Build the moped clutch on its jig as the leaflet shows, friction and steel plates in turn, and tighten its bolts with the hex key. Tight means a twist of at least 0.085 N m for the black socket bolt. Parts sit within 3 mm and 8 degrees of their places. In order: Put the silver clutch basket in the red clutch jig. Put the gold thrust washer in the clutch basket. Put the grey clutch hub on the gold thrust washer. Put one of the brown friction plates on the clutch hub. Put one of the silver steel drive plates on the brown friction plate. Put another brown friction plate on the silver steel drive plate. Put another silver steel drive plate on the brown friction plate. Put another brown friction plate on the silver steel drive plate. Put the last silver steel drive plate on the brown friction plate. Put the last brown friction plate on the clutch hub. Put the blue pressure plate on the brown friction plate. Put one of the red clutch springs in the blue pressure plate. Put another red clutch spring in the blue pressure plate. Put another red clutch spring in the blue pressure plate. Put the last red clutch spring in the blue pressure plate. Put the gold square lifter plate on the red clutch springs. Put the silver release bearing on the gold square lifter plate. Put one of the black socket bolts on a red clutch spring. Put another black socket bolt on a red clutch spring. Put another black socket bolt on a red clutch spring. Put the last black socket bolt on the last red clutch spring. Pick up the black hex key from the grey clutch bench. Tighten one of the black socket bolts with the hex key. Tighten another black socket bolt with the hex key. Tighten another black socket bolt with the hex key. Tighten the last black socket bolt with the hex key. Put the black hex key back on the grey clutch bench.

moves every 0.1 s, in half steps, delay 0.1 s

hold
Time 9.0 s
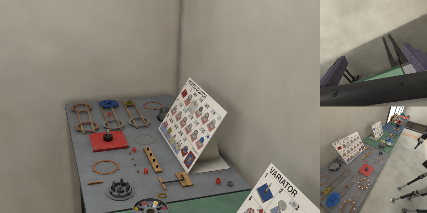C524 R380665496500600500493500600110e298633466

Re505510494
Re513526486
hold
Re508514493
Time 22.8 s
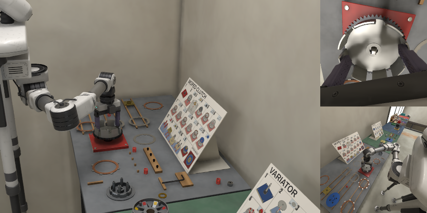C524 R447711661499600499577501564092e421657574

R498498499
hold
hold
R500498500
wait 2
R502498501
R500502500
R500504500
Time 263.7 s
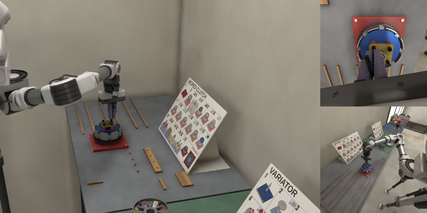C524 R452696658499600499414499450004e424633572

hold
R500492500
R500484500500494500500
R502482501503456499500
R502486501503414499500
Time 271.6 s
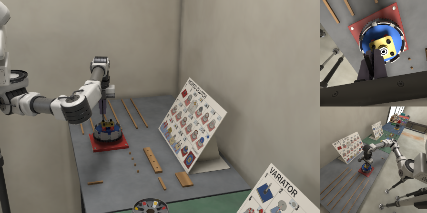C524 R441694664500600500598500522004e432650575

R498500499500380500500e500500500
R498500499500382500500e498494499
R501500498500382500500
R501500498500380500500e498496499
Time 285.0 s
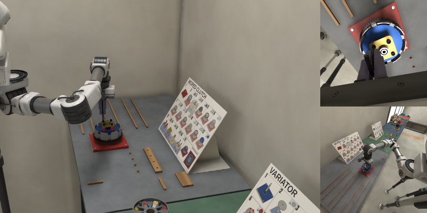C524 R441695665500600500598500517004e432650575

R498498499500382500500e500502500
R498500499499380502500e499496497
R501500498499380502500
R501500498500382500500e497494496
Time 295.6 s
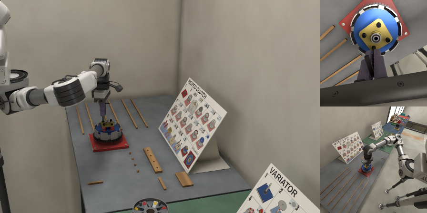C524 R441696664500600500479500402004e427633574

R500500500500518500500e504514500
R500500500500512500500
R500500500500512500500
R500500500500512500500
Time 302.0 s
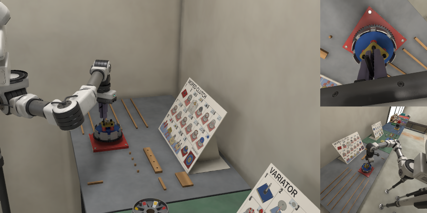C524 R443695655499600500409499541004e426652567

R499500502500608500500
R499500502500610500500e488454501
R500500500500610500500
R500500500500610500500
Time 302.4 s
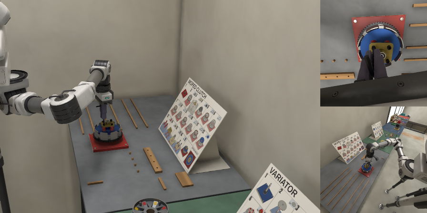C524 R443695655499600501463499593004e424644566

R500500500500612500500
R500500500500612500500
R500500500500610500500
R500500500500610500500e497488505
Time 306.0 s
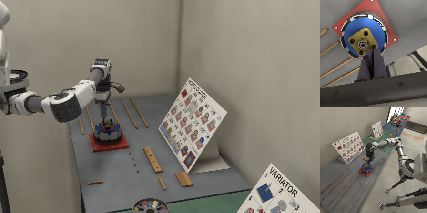C524 R444694656500600500505500400004e425646567

R499500502500382500500e502504501
R499500502500382500500
R498500499500382500500e502508501
R498500499500382500500e498496499
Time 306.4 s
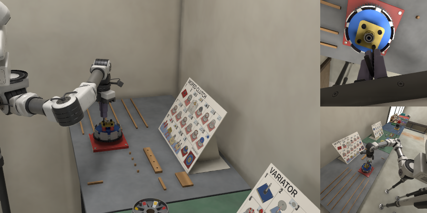C524 R443694656500600500581500441004e426649567

R500500500500382500500
R498500499500380500500e498496499
R498500499500380500500e498496499
R498500499500382500500e501508498
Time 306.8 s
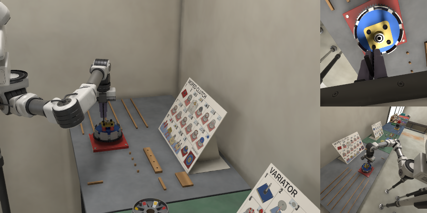C524 R443694656500600500597500525004e426650567

R500500500500382500500e498496499
R500500500500382500500
R499498497500380500500e498498499
R500500500499380502500e499496497
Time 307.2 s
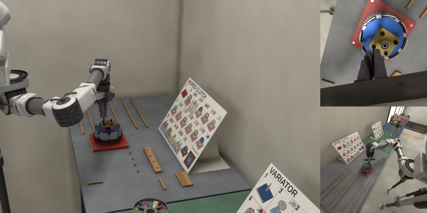C524 R443694656500600500543500590004e426650567

R501500498499382502500
R500500500500382500500e498494499
R500500500500390500500
R501500498500430500500
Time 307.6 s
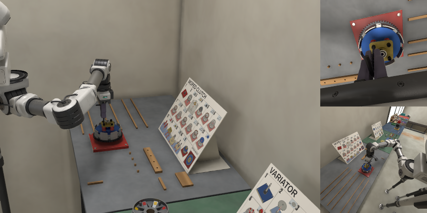C524 R443694655499600501457499590004e426650567

R500500500500474500500
hold
R500500500
R500500500500500500500
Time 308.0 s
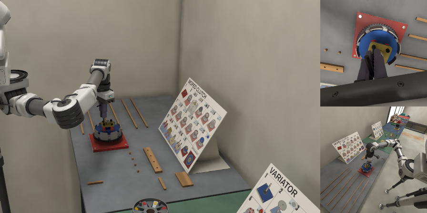C524 R443694655500600500432500573004e426651567

R500502500
R500504500
R500506500
R500506500500506500500
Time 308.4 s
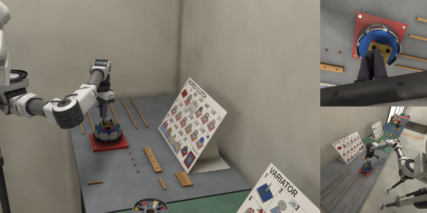C524 R443695655500600500431500573004e426651567

R500504500500544500500e495482497
R499502502500586500500
R499500502500606500500
R500500500500608500500
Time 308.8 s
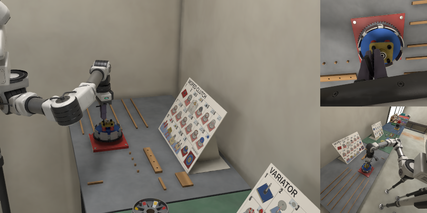C524 R443695655500600500467500595004e426648567

R500500500500608500500
R500500500500610500500
R500500500500610500500e484454501
R500500500500610500500
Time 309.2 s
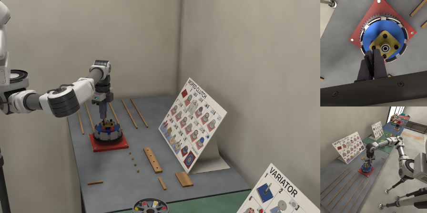C524 R443696656500600501546500589004e423640567

R500500500500610500500e488466506
R500500500500610500500e497492501
R500500500500608500500e502502501
R500500500500608500500e504510500
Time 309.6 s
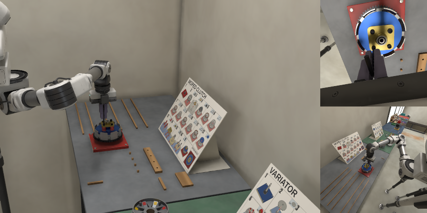C524 R443696656500600501596500527004e421634567

R500500500500610500500
R500500500499610502500e504504502
R500500500499610502500
R500500500500610500500e502502501
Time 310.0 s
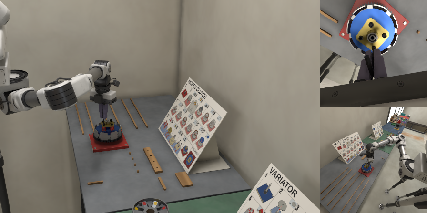C524 R443696656500600501586500449004e421634567

R500500500500610500500e502504501
R501500498500610500500e499496502
R501500498500610500500e500500500
R500500500500610500500
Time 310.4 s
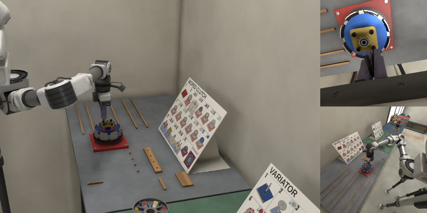C524 R443696656500600500521500402004e421633567

R500500500500608500500e501504498
R500500500500608500500e501504498
R500500500500610500500e504512497
R498500499500610500500e499500497
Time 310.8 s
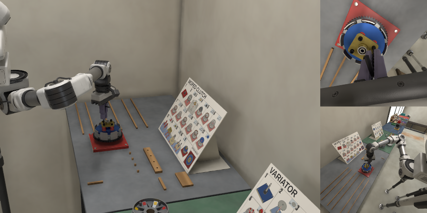C524 R443696655500600500444500417004e421634567

R498500499500610500500
R498500499502602501500
R500500500500564500500
R500500500500524500500
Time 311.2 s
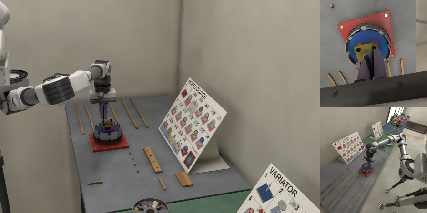C524 R443696655500600501402500478004e419630568

hold
hold
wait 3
R498500499
hold
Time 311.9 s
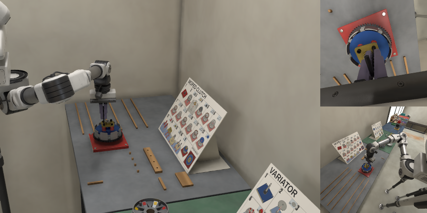C524 R443696655500600500402500482004e419628568

hold
R500494500
R500490500499492502500
R500492500499452502500
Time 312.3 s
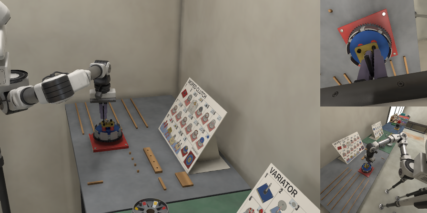C524 R443695655500600500402500482004e419628568

R502498501500408500500e518544495
R502500501500386500500
R502500501500382500500
R501500503500382500500
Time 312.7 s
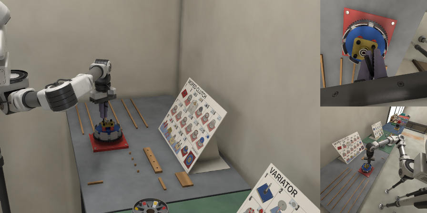C524 R443694655499600500435500424004e421635567

R501500503500382500500e516546499
R499500502500382500500
R499502502500382500500
R499500502500380500500
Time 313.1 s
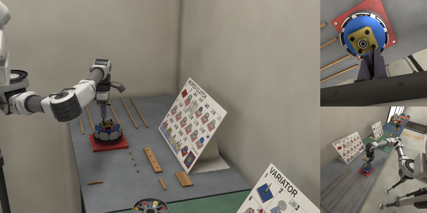C524 R443694656500600500516500401004e425644567

R499500502500380500500
R500500500500382500500e501506498
R498500499500382500500
R498500499500382500500e498496499
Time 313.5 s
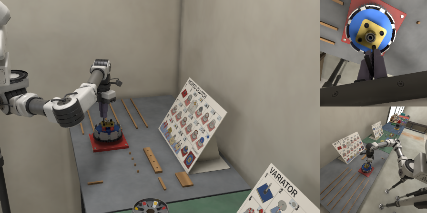C524 R443694656500600500587500450004e426650567

R499500502502380501500e498498499
R498500499502380501500e500508500
R498500499500382500500e498496499
R500500500500382500500
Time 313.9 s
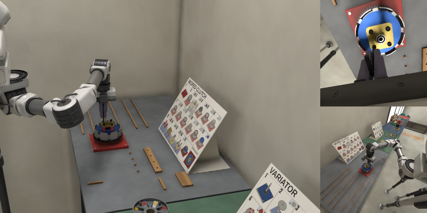C524 R443694656500600501593500536004e426650567

R498500499500382500500e498496499
R498500499500382500500e498496499
R499498497500380500500e502508501
R501500498500380500500e498496499
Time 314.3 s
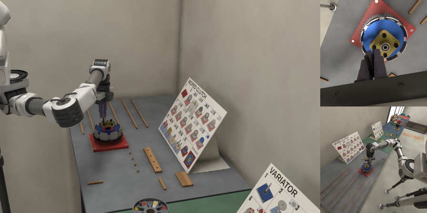C524 R443694656500600501532500595004e426650567

R503502499500382500500
R500500500500382500500e500498500
R500500500500388500500e496488498
R501500498500430500500
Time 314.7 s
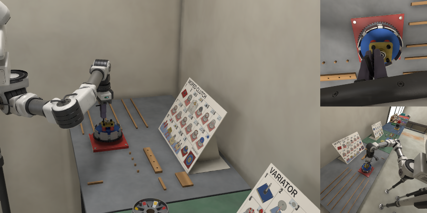C524 R443694655499600501448499585004e426650567

R500500500500474500500
hold
hold
hold
R501502498
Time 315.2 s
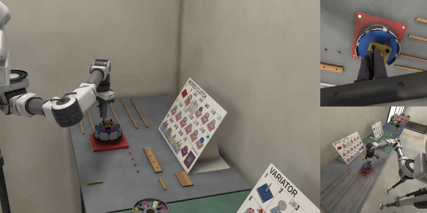C524 R443695655499600501431499572004e426649567

R501506498
R500506500500508500500
R499504502500544500500
R499502502500586500500
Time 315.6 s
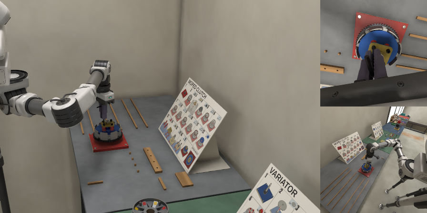C524 R443695655500600501436499577004e426650567

R499502502500606500500
R500502500500608500500
R500500500500608500500e487456500
R500500500500610500500
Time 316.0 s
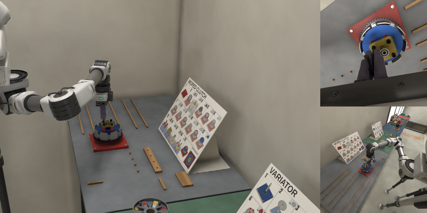C524 R443696656500600500507500600004e424643567

R500500500500610500500
R500500500500610500500
R500500500500610500500e496488503
R500500500499610502500
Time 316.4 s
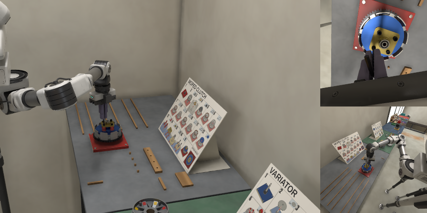C524 R443696656500600501578500563004e421634567

R500500500499610502500e505508503
R500500500500610500500
R500500500500610500500e502504501
R500500500500610500500e503504504
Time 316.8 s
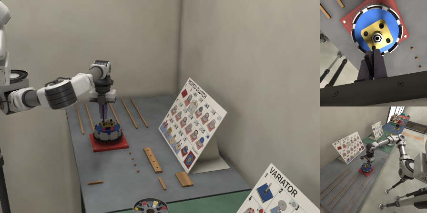C524 R443696656500600501599500486004e421634567

R500500500499610502500e501498503
R500500500500610500500e500500500
R500500500500610500500
R500500500500608500500e502504501
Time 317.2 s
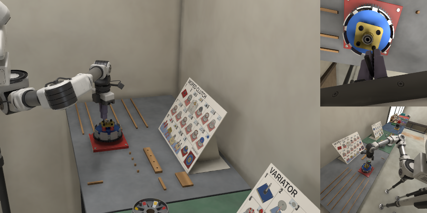C524 R443696656500600501558500418004e421634567

R500500500499610502500e504504502
R501500498500610500500e504512497
R500500500500610500500e499500497
R498500499500610500500e500502500
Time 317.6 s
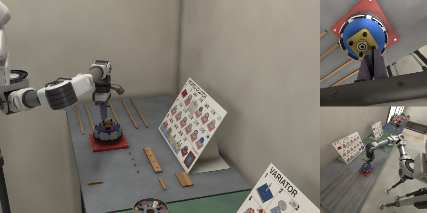C524 R443696656500600500481500402004e421634567

R498500499500610500500e500500500
R498500499500610500500
R498500499500610500500e491474505
R498500499500602500500e498498499
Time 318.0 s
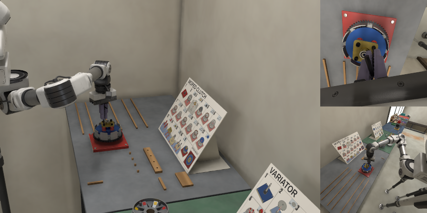C524 R443696655500600500415500447004e421632567

R500500500499564502500
R500500500501524503500
hold
hold
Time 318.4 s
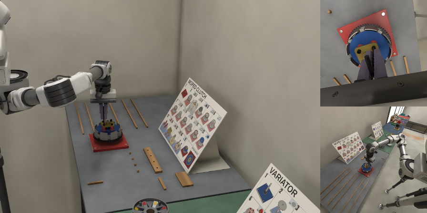C524 R443696655499600500401499484004e420632568

R500494500
R500490500500492500500
R500492500500452500500e508522497
R500498500500408500500e515540496
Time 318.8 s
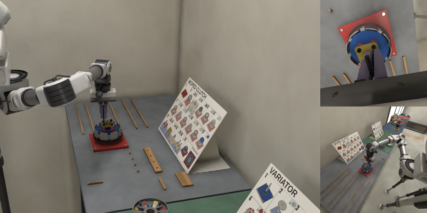C524 R443695655499600500403499477004e420631567

R502500501501386498500
R502500501501382498500
R501500503498382499500e517544501
R501500503498382499500
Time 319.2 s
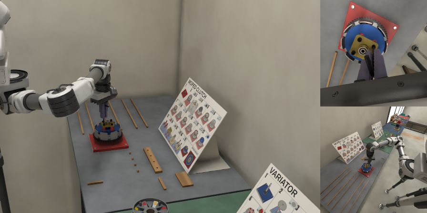C524 R443694655500600501451500413004e423640566

R501500503500380500500
R499500502500380500500
R498500499500382500500e504520500
R500500500500382500500e500502500
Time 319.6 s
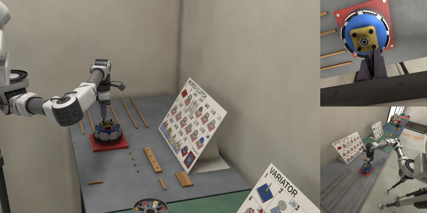C524 R443695656500600500537500407004e426649567

R500500500500382500500
R497500501500382500500e499494502
R497500501500382500500
R498500499500380500500e504514502
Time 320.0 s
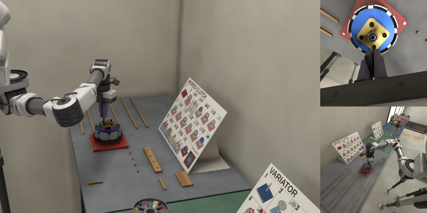C524 R443694656500600500595500469004e426649567

R500500500500380500500e498496499
R500500500500382500500
R498500499500382500500e498498499
R498500499500380500500e498496499
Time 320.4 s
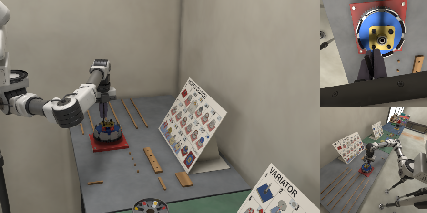C524 R443695656500600501584500554004e426650567

R499500497500380500500
R498500499500382500500e499496502
R500500500498382499500e499490502
R501500498498382499500e501498503
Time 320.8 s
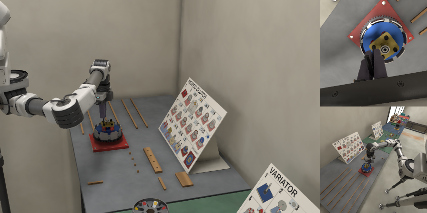C524 R443695656500600501512499599004e426650567

R501500498499380502500e500498500
R501500498499388502500
R500500500500430500500
hold
